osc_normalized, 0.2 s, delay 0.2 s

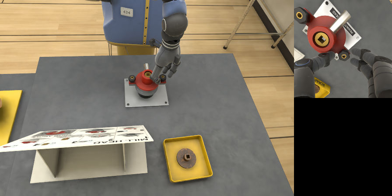R 562 123 125, 0 1 -100, -74 68 0, 41, tips 0 -32 176, 15 31 178, -15 31 178. Base. Camera 1050 8 763, -51 6 -86, 0 100 7

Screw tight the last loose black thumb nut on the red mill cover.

[-0.006, 0.052, 0.239, 0.000, 0.000, 0.000, -0.04, 0.000, -0.006, 0.000, 0.000, 0.000, 0.000, 0.000, 0.006, 0.000, 0.000, 0.000, 0.000]
